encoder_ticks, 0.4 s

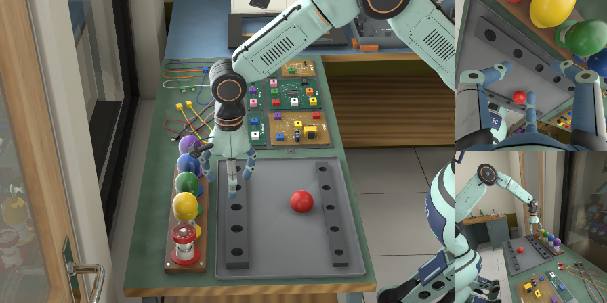R joints -4 30 90 -1 51 88, 529 33 132, 1 0 -100, 10 -100 0, 72, tips 0 -44 146, 38 22 147, -38 22 146. Torso joints 256. Base. Camera 504 1289 1061, 2 -83 -56, -100 0 -3
2007,2386,3070,2038,2628,3054,72,0,-44,146,38,22,147,-38,22,146,256,0,0,2048

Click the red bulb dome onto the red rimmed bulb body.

2049,2282,3320,2047,2485,2947,72,0,-44,146,39,23,147,-38,21,146,256,0,0,2048
